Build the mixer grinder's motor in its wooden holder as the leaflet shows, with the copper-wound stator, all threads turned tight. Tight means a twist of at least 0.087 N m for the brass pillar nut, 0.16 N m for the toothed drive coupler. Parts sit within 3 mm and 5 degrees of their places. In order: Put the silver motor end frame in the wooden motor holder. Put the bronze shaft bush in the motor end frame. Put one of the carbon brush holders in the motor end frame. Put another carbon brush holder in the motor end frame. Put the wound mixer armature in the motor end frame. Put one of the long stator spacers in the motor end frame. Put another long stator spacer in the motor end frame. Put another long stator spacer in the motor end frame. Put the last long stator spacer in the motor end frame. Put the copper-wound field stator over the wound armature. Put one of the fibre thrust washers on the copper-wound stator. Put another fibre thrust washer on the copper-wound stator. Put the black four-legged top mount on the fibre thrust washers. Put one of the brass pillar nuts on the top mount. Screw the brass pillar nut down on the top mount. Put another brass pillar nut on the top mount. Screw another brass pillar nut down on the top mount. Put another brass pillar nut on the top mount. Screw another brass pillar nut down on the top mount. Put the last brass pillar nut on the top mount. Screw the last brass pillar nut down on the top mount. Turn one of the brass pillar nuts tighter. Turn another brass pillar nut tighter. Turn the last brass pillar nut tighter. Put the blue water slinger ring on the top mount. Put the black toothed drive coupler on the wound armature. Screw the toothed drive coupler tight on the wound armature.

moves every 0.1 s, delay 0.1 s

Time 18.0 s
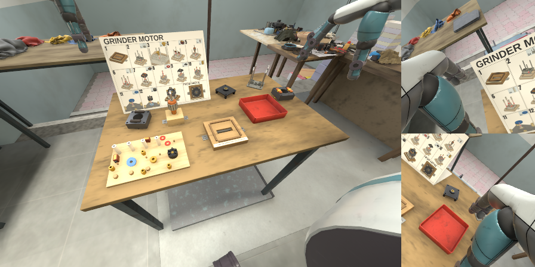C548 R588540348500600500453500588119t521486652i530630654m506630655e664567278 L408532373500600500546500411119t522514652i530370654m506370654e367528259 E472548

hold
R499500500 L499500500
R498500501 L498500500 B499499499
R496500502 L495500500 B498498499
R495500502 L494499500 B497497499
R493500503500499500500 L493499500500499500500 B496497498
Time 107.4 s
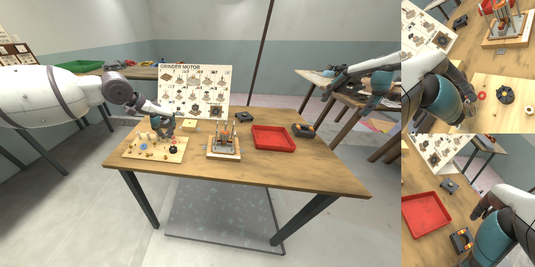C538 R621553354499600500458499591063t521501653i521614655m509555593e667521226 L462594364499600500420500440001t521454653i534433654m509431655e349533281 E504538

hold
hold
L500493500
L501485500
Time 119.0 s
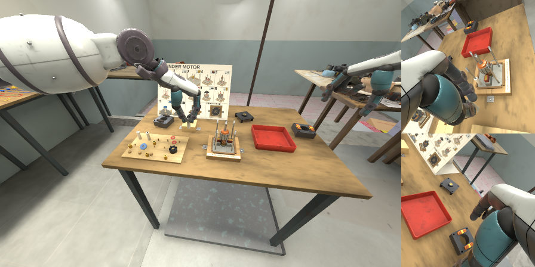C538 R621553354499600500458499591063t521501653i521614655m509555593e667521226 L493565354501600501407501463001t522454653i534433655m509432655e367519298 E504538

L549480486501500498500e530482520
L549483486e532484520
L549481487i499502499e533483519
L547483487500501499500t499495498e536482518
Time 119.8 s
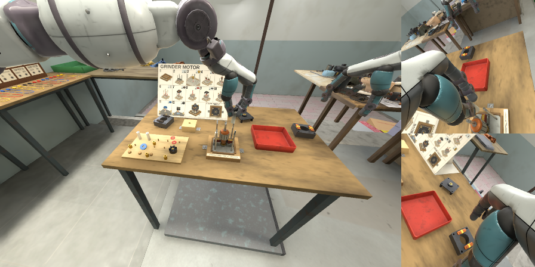C538 R621553354499600500458499591063t521501653i521614655m509555593e667522226 L529556344503600501407503464001t521454653i534433655m509432655e391509313 E504538

L501514500
hold
L500501500501500499500i500503499
hold
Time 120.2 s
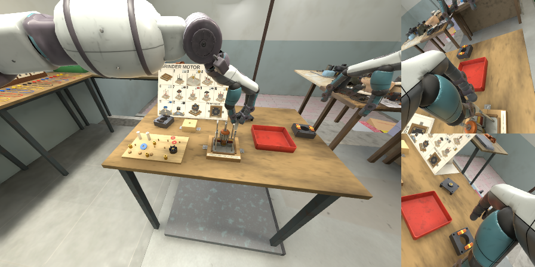C538 R621553354499600500458499591063t521501653i521614655m509555593e667522226 L531561344503600502407504464001t521454653i534433655m509432655e391511313 E504538

hold
L500504500500500499500
L500507501501500498500
L500508501
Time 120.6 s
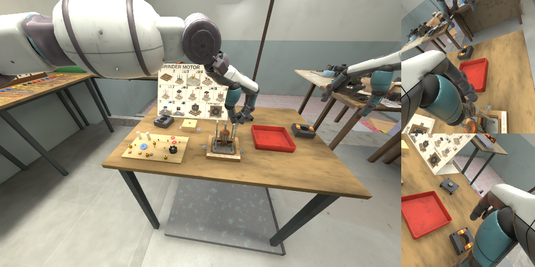C538 R621553354499600500458499591063t521501653i521614655m509555593e667522226 L531562344505600502407505464001t521454653i534433655m509432655e390512313 E504538

L500507500
hold
L500502500
hold
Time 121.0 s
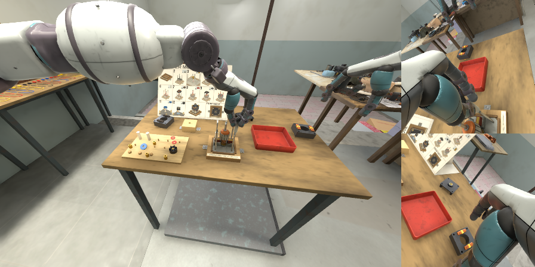C538 R621553354499600500458499591063t521501653i521614655m509555593e667522226 L531564344506600503407506464001t521454653i534433655m509432655e390513313 E504538

hold
L500505500
L500512500e501503501
L500521500e501507502
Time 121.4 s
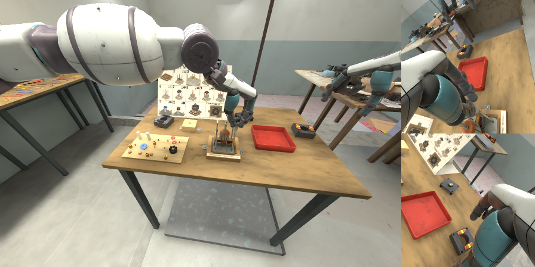C538 R621553354499600500458499591063t521501653i521614655m509555593e667522226 L531567344506600503407506464001t521454653i534433655m509432655e390514313 E504538

L500528500e501511503
L500532500e500512503
L500532500
L500531500
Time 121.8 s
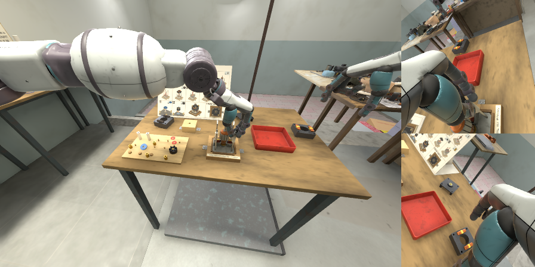C538 R621554354499600500458499591063t521501653i521614655m509555593e667522226 L531580344506600503407506464001t521454653i534433655m509432655e390520315 E504538

L500528500
L500521500
L500514500t500496499i499502499m500503499
Lt500499500i500501500m500501500
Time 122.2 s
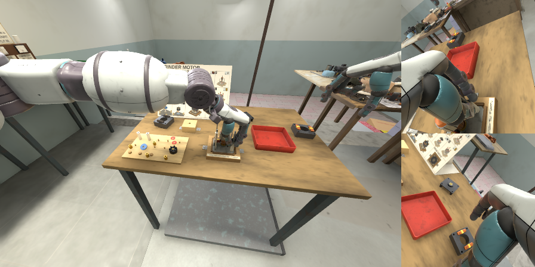C538 R621554354499600500458499591063t521501653i521614655m509555593e667522226 L531589345506600503407506464001t521454653i534433655m509432655e390525316 E504538

Lt500501500i500499500m500499500
L500500500
Lt500501500i500499500m500499500
Li500498500m500499500
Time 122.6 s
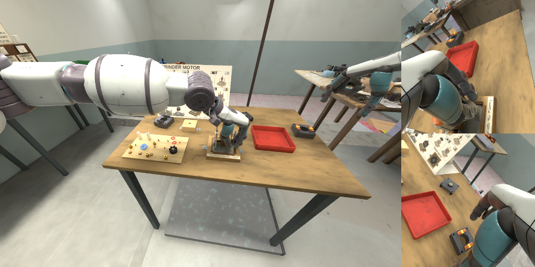C538 R621554354499600500458499591063t521501653i521614655m509555593e667522226 L531590345506600503407506464004t521456653i534432655m509431655e390525316 E504538

Lt500503500i500496500m500497500
Lt500506500i500491500m500492500
Lt500505500m500492499
Lt500503500i500496500m500496499
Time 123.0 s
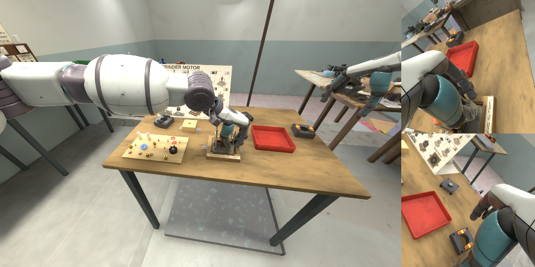C538 R621554354499600500458499591063t521501653i521614655m509555593e667522226 L531590345506600503407506464015t521460653i534425655m509425655e390525316 E504538

Lt500499500
Lm500501500
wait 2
L500493500e500493499
L500483500e500487498
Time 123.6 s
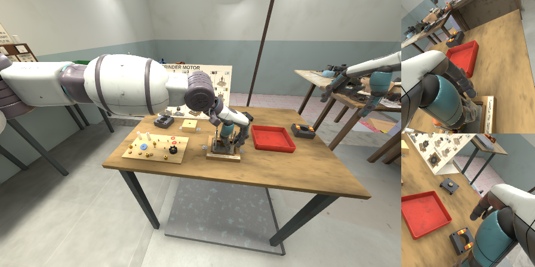C538 R621553354499600500458499591063t521501653i521614655m509555593e667522226 L531588344506600503407506464015t521459653i534424655m509424654e390524316 E504538

L500469500e501484497
L500458500t500502500i499498500m500498500e501481496
L498451500500498500500t500503500e500476494
L494455499499495500500m500498500e497477492
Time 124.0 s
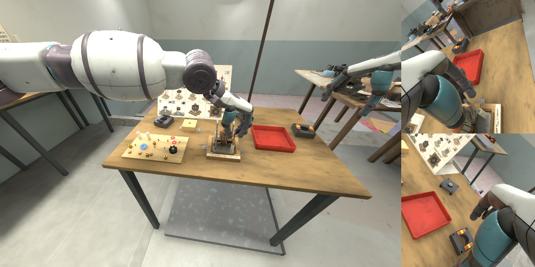C538 R621553354499600500458499591063t521501653i521614655m509555593e667522226 L530572344506600503407506463018t521461653i533423655m509423654e390516314 E504538

L483467500499492500500i500499500e487480487
L470485500499488501500
L457498501499482500500
L449505500498477500500
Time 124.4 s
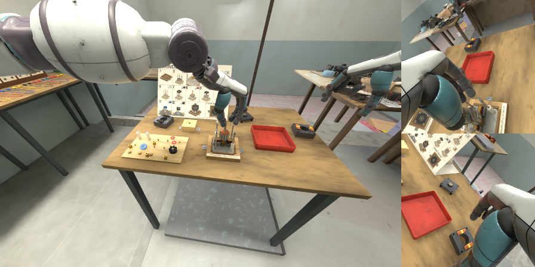C538 R621553354499600500458499591063t521501653i521614655m509555593e667522226 L519564344505600503415506447020t521462653i533422655m509422654e380510307 E504538

L446508500498474500500e463498471
L447509501498471501500e468495472
L448509503498468502500
L448509506498466502500
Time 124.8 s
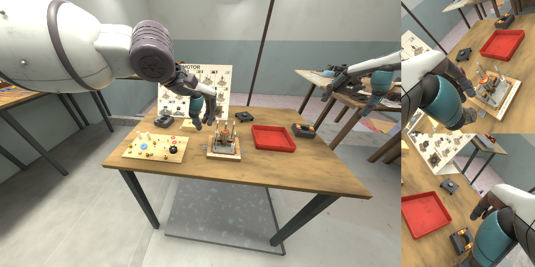C538 R621553354499600500458499591063t521501653i521614655m509555593e667522226 L496567345504600502444504417020t521462653i533422655m509422654e366510295 E504538

L448509509499466502500e482499482
L448510512498465502500e485498485
L449509515498465502500e491499490
L450509519499466502500e494500493
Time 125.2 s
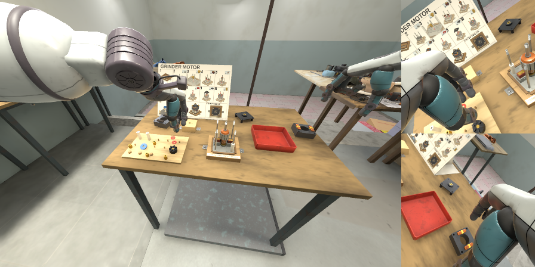C538 R621553354499600500458499591063t521501653i521614655m509555593e667522226 L474571350503600501492501400020t521462653i533422655m509422654e359511288 E504538

L451509522499467503500
L451510524499469503500
L452509525499472503500e498503499
L454510525499475503500e498502499
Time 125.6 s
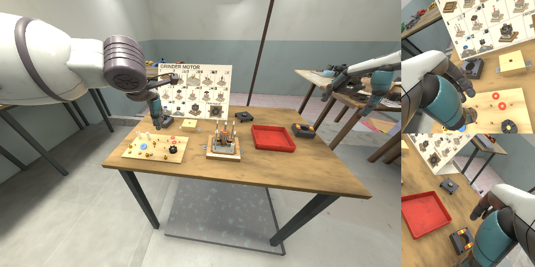C538 R621553354499600500458499591063t521501653i521614655m509555593e667522226 L453574359502600500536500407020t521462653i533422655m509422654e356513285 E504538

L461516521500479502500e500504501
L470523516500484502500
L482523510500490502500
L493519505500495501500
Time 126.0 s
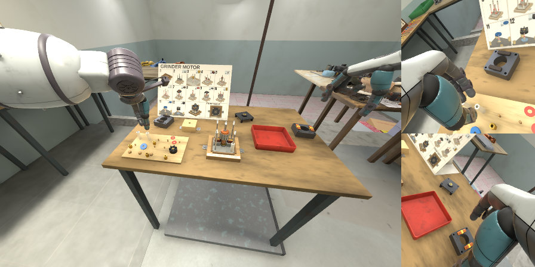C538 R621553354499600500458499591063t521501653i521614655m509555593e667522226 L440582366500600500557500418020t521462653i533422655m509422654e355516286 E504538

L499511501500498501500
hold
hold
L501504500
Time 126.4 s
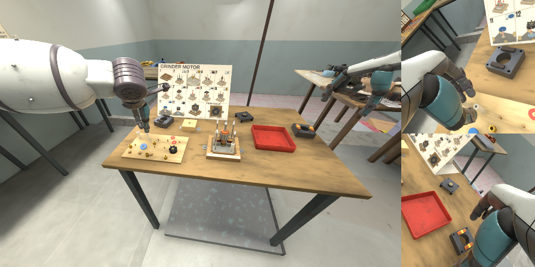C538 R621553354499600500458499591063t521501653i521614655m509555593e667522226 L440585366500600500559500419020t521462653i533422655m509422654e356517287 E504538

L501510501
L501516502
L501518502
L501515501e502503503
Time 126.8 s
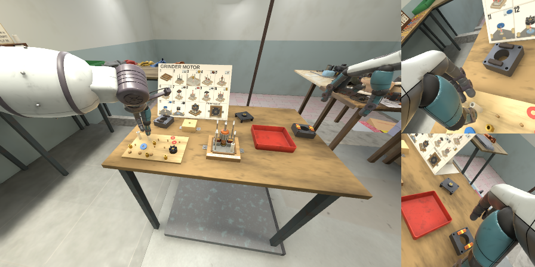C538 R621553354499600500458499591063t521501653i521614655m509555593e667522226 L440590367499600500559500419020t521462653i533422655m509422654e356519288 E504538

L500510500
L500504500
L500502500
hold
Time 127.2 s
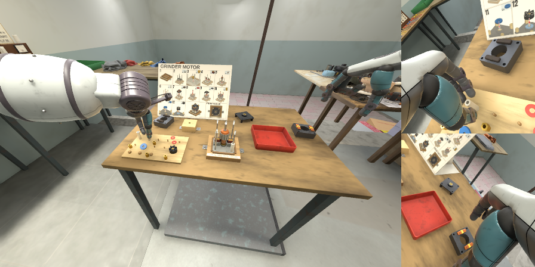C538 R621553354499600500458499591063t521501653i521614655m509555593e667522226 L440593367499600500559500419020t521462653i533422655m509422654e357520288 E504538

Lt500497500i500503500m500503500
Lt500495500i500505500m500505500
hold
Lt500496500i500505500m500505500
Lt500496500i500505500m500505500
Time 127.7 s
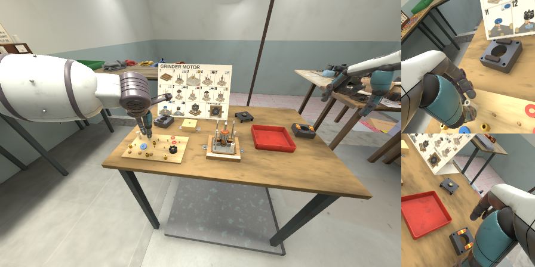C538 R621553354499600500458499591063t521501653i521614655m509555593e667522226 L440593367499600500559500419011t521458653i533426655m509427654e357520289 E504538

Lt500496500i500505500m500505500
Lt500496500i500505500m500505500
Lt500501500i500506500m500500499
Lt500497499i500501499m500501499
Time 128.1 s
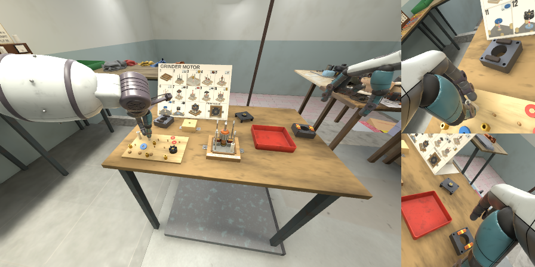C538 R621553354499600500458499591063t521501653i521614655m509555593e667522226 L440593367499600500559500419004t521455654i534431655m509431655e357520288 E504538

Lt501493498i499501499m500502499
Lm500503499
Lt501495498
Lt500496499i500503499
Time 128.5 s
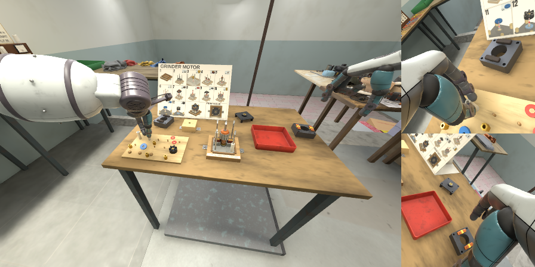C538 R621553354499600500458499591063t521501653i521614655m509555593e667522226 L440593367499600500559500419002t522454653i533431655m509431655e357520288 E504538

hold
hold
L500493500
L501485500
